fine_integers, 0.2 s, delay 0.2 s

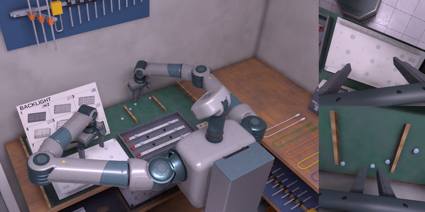R 822 -59 73, 23 1 -97, -1 100 0, 28. L 483 362 129, 0 0 -100, -50 87 0, 128. Base. Camera -652 701 1393, 65 -41 -64, -51 -86 2
82231,-5903,7328,-202,29084,67,2800,48288,36234,12851,-8149,30318,15,12800,0,0,0

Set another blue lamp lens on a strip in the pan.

84171,-5497,4419,-206,28821,41,2800,48278,36217,12851,-8150,30322,6,12800,-10,-2,0
